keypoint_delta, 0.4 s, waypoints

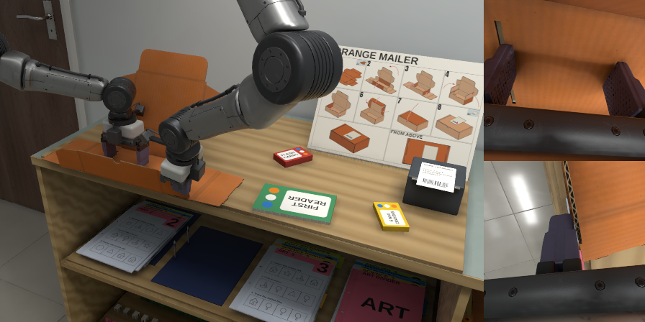R -124 548 907, -9 95 31, 40 -25 88, 0. L -292 580 1107, 0 100 0, 91 0 -42, 94. Base. Camera 1404, 1 47 88, 100 -2 0

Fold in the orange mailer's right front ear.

R501494579482504456486511465 L499506499499500500500500501 B500500500
